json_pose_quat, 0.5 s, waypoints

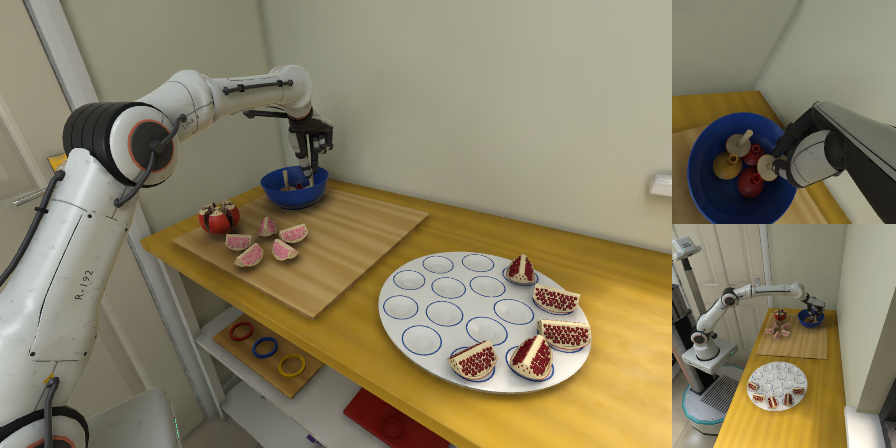R 683 522 107, 5 6 -100, 63 77 8, 3, tips 22 53 176, 33 75 177, 9 79 178, -15 61 80, -31 59 73. Base. Camera 282 -365 452, 41 77 -48, 86 -51 -9
{"arm": {"position": [0.683, 0.522, 0.107], "rotation": [0.012, 0.337, 0.941, 0.037], "gripper": 0.003, "thumb": [0.022, 0.053, 0.176], "index": [0.033, 0.075, 0.177], "middle": [0.009, 0.079, 0.178], "ring": [-0.015, 0.061, 0.080], "little": [-0.031, 0.059, 0.073]}, "base": [0.000, 0.000, 0.000]}

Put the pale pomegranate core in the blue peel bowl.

{"arm": {"position": [0.683, 0.522, 0.101], "rotation": [0.014, 0.334, 0.942, 0.036], "gripper": 0.006, "thumb": [0.022, 0.051, 0.176], "index": [0.033, 0.077, 0.177], "middle": [0.009, 0.080, 0.178], "ring": [-0.015, 0.060, 0.080]}}
